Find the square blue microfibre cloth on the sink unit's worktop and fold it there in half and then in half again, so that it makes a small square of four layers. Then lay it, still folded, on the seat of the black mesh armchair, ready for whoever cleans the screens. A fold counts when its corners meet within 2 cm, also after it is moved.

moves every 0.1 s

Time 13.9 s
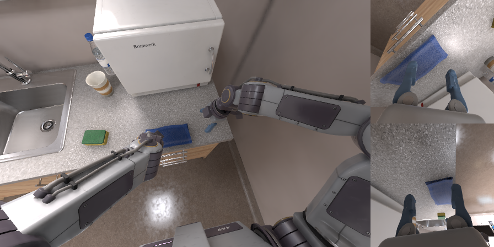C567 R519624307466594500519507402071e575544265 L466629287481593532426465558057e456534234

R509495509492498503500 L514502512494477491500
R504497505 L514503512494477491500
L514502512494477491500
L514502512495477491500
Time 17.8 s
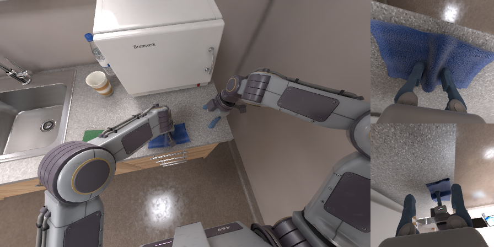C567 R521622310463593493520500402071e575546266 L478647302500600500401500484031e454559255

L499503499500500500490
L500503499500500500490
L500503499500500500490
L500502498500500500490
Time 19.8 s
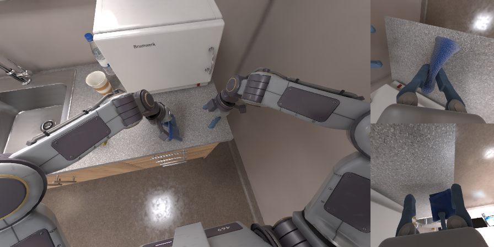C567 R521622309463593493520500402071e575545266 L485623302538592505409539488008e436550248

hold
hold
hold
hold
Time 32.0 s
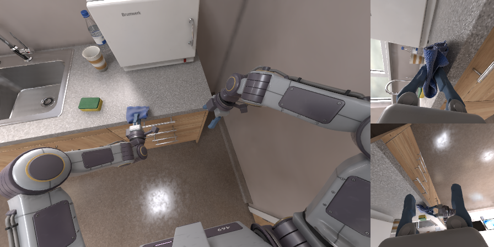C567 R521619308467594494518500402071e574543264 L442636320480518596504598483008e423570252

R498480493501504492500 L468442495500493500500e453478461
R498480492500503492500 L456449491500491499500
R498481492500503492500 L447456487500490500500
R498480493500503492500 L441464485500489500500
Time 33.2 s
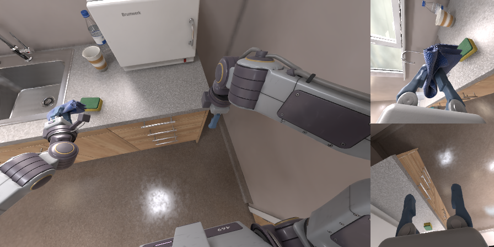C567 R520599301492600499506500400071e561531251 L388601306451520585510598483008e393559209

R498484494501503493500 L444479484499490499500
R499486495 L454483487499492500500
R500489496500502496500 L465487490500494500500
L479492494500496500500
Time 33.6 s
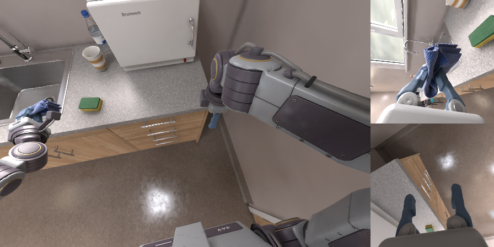C567 R519594299498600500503500400071e557529248 L372595301443521580512598483008e390561201

hold
R500499500500500499500
R500500500
hold
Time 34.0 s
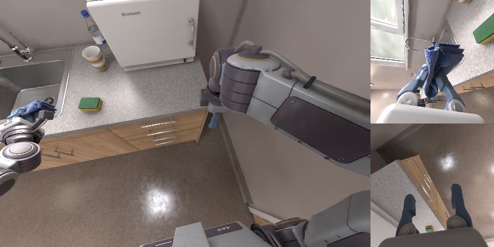C567 R519593299500600500503500400071e556528247 L369594300442521579512598483008e390562200

hold
B500501500
B500503500
B500507500
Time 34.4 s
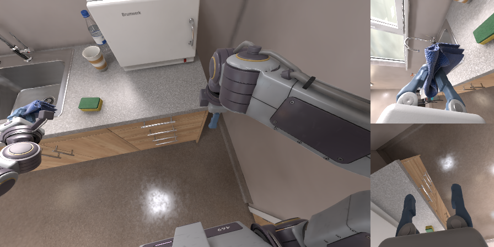C567 R519594299500600500503500400071e556528247 L370594300442521579512598483008e390562200

B500510500
B500514500
B500518500
B500522500
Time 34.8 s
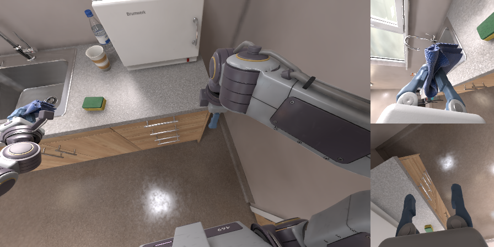C567 R519594299500600500503500400071e556528247 L370594301442521579512598483008e390562200

B501525500
B501528500
B500531500
B499535500
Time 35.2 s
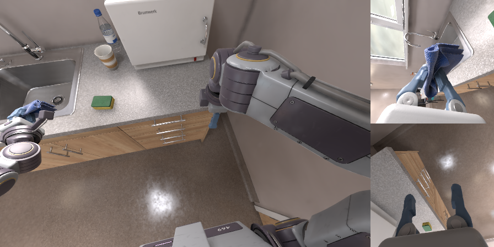C567 R519594299500600500503500400071e556528247 L370594301442521579512598483008e390562200

B500538500
B500542501
B500545501
B500548500
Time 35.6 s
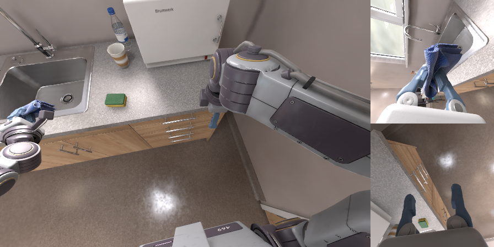C567 R519594299500600500503500400071e556528247 L370594301442521579512598483008e390562200

B500550500
B500553500
B500556500
B500558500
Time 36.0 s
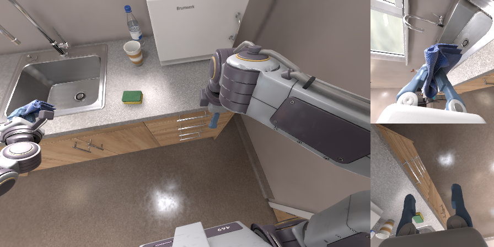C567 R519594299500600500503500400071e553528246 L370594301442521579512598483008e387562199

B500561500
B500563501
B500566501
B500568500
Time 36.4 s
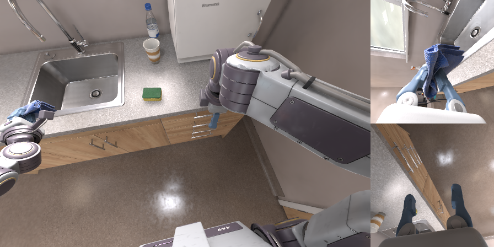C567 R519594299500600500503500400071e556528247 L369594301442521579512598483008e390562200

B500569500
B500571500
B500573500
B501575500
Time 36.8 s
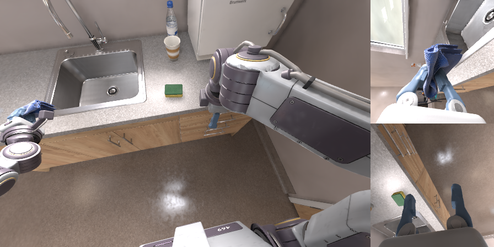C567 R519594299500600500503500400071e556528247 L370594300442521579512598483008e390562200

B500576501
B500577501
B500577500
B500578500
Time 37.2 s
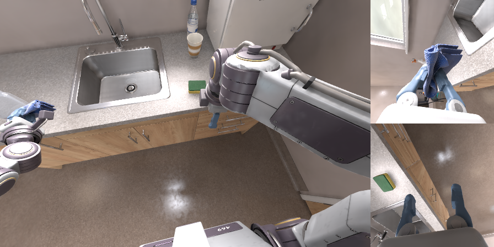C567 R519594299500600500503500400071e556528247 L369594300442521579512598483008e390562200

B500579500
B500580501
B500581501
B500581500
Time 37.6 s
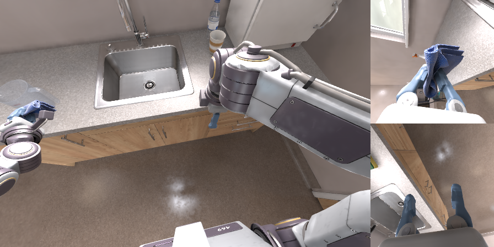C567 R519594299500600500503500400071e552528246 L369594301442521579512598483008e386562199

B500581500
B500580500
B500580501
B500579500
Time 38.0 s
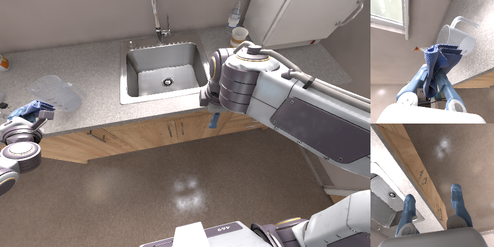C567 R519594299500600500503500400071e552528246 L369594301442521579512598483008e386562199

B500579500
B500578500
B500577501
B500576501
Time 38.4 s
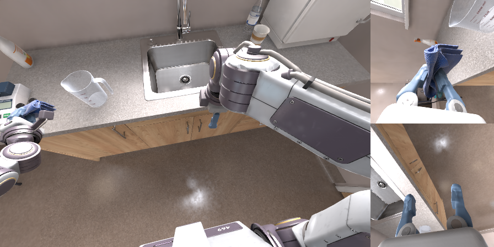C567 R519594299500600500503500400071e556528247 L369594301442521579512598483008e390562200

B501575500
B501573500
B500571500
B500570500
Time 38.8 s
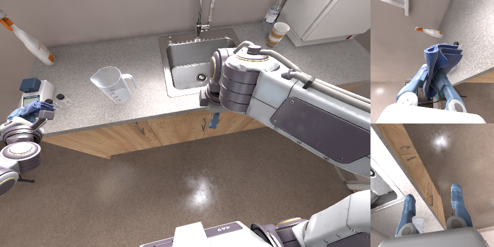C567 R519594299500600500503500400071e556528247 L369594301442521579512598483008e390562200

L500500499 B500568500
B500566501
B500564501
B500562500
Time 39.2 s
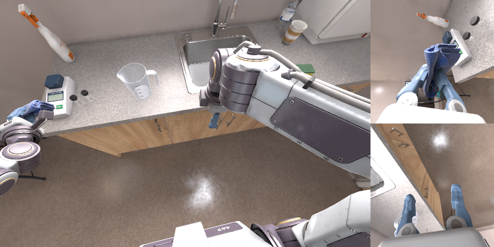C567 R519594299500600500503500400071e556528247 L369594300442521579512598483008e390562200

B500559500
B500556500
B500554500
B500551500
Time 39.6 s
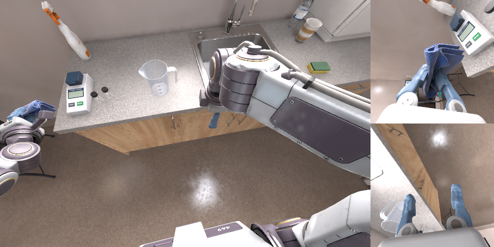C567 R519594299500600500503500400071e556528247 L369594300442521579512598483008e390562200

B500548501
B500545501
B500542500
B500539500
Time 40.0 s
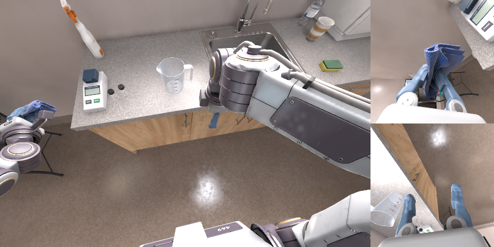C567 R519594299500600500503500400071e556528247 L369594300442521579512598483008e390562200

B500536500
B500532500
B500529500
B500525500
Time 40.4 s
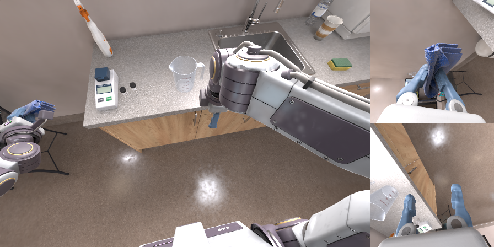C567 R519594299500600500503500400071e556528247 L369594300442521579512598483008e390562200

B500522500
B500518500
B500515500
B500511500
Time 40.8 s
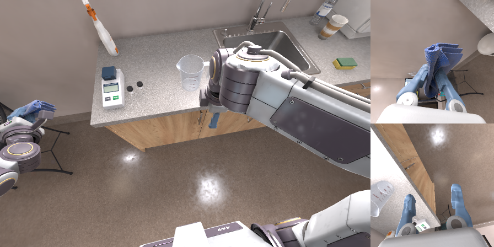C567 R519594299500600500503500400071e555528247 L369594300442521579512598483008e389562199

B500508500
hold
B500502500
B501504500
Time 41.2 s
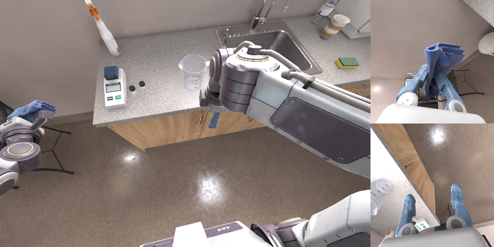C567 R519594299500600500503500400071e556528247 L369594300442521579512598483008e390562200

B503509500
B505515500
B506520500
B507524500
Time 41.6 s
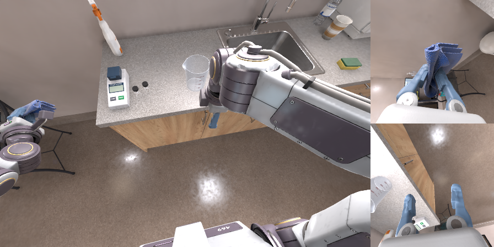C567 R519594299500600500503500400071e556528247 L369594300442521579512598483008e390562199

B508528500
B510532500
B511537500
B512541500
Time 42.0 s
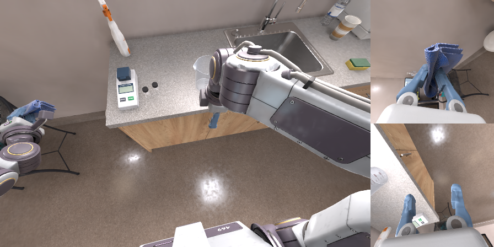C567 R519594299500600500503500400071e556528247 L369594300442521579512598483008e390562200

B513545501
B514549501
B516553500
B517556500
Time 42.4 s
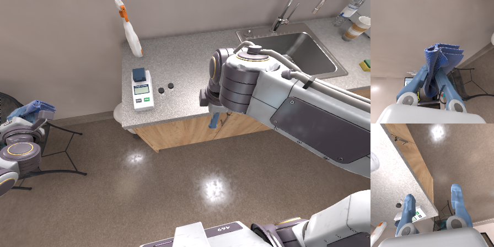C567 R519594299500600500503500400071e556528247 L369594300442521579512598483008e390562200

B517558500
B518561500
B519564500
B520567500
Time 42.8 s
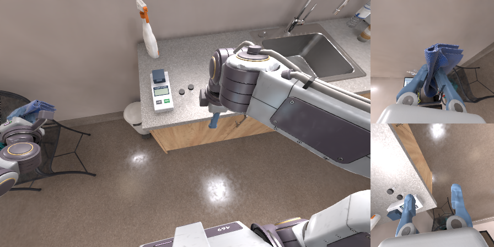C567 R519594299500600500503500400071e556528247 L369594300442521579512598483008e390562200

B521569500
B521571500
B521573501
B522574501
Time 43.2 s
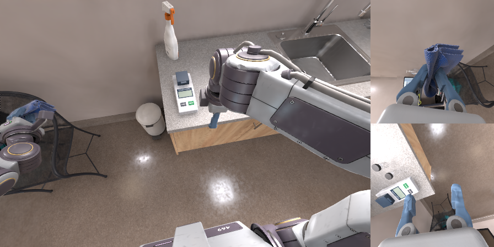C567 R519594299500600500503500400071e552528247 L369594300442521579512598483008e386562200

B522575500
B522575500
B522575500
B523575500
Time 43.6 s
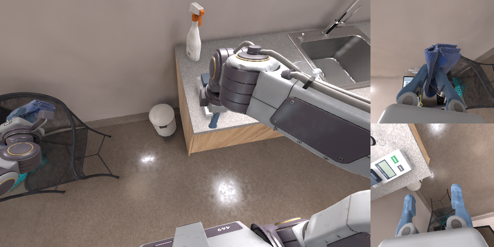C567 R519594299500600500503500400071e556528247 L369594300442521579512598483008e390562200

B523575500
B522575500
B522574500
B522573500
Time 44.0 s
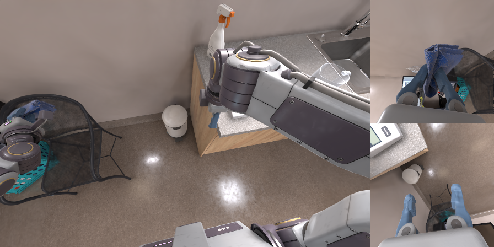C567 R519594299500600500503500400071e556528247 L369594300442521579512598483008e390562200

B521572501
B520570501
B520567500
B520565500
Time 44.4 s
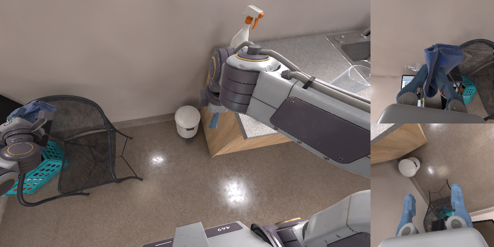C567 R519594299500600500503500400071e556528247 L369594300442521579512598483008e390562200

B519563500
B518560500
B516556500
B515553500
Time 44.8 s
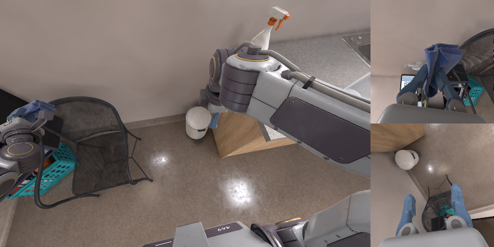C567 R519594299500600500503500400071e556528247 L369594300442521579512598483008e390562200

B515550500
B514546500
B513542500
B511538500
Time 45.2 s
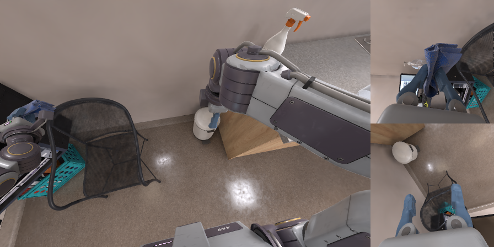C567 R519594299500600500503500400071e556528247 L369594300442521579512598483008e390562199

B510534500
B509530500
B507525500
B506520500
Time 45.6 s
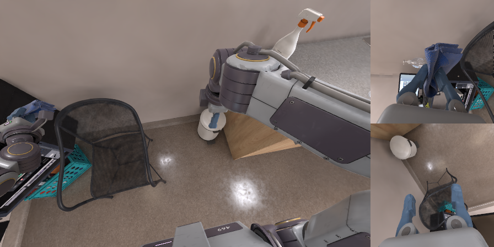C567 R519594299500600500503500400071e556528247 L369594300442521579512598483008e390562199

B505515501
B503511501
B502506500
hold
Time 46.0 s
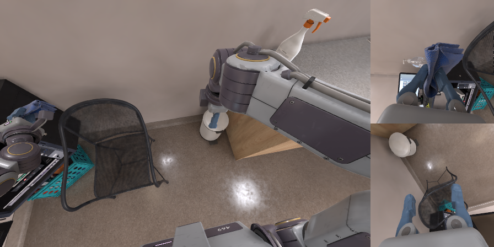C567 R519594299500600500503500400071e556528247 L369594300442521579512598483008e390562200

hold
hold
hold
hold
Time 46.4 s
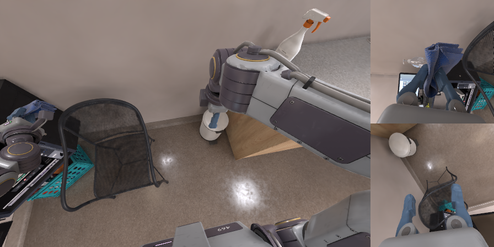C567 R519594299500600500503500400071e556528247 L369594300442521579512598483008e390562200

hold
hold
R500502500 L500502500
R500506500e500506500 L500506500e500506500
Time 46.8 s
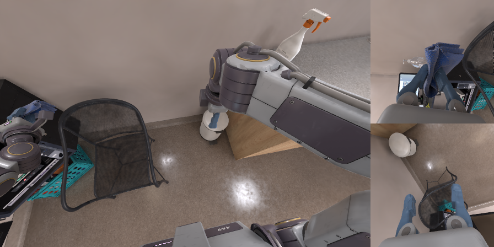C567 R519594299500600500503500400071e556528247 L369594300442521579512598483008e390562200

R500512500e500512500 L500512500e500512500
R500518500e500519499 L500518500e500519500
R500523500e500524500 L500523500e500524500
R500528500e500527500 L500528500e500527500
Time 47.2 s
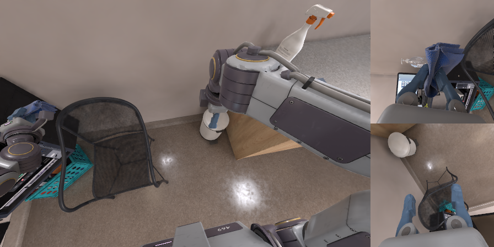C567 R519594299500600500503500400071e556528247 L369594300442521579512598483008e390562200

R500533500e501529502 L500533500e499530501
R500533500e501529502 L500533500e499530500
R500532500e501528502 L500532500e499529500
R500527500e500527500 L500528500e500527500
